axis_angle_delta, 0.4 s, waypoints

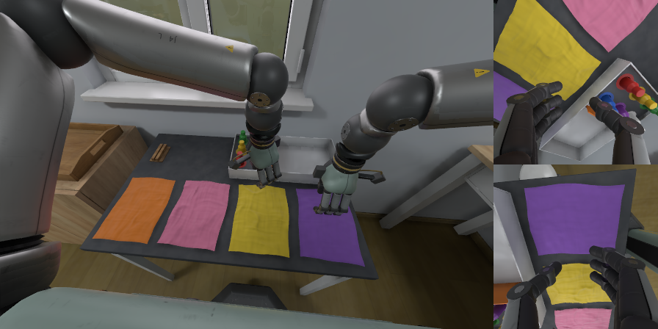R 403 -191 141, 0 0 -100, -100 1 0, 43, tips 0 -31 145, 23 29 147, 0 30 147, -23 29 147. L 471 -7 157, 13 -2 -99, 81 57 9, 42, tips 0 31 145, 23 -29 147, 0 -29 146, -23 -29 147. Base. Head 5 48. Camera 133 6 570, 66 6 -75, 9 -100 0

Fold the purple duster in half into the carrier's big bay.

right gripper: 4.4; thumb: 0.0 0.0 0.0; index: 0.0 0.0 0.0; middle: 0.0 0.0 0.0; ring: 0.0 0.0 0.0
left position: -3.1 -1.9 -0.8; rotation: 0.07 0.21 -0.98 16.9; gripper: 4.2; thumb: 0.0 0.0 0.0; index: 0.0 0.1 0.0; middle: 0.0 0.1 0.0; ring: 0.0 0.0 0.0
base: 0.0 0.0 0.0
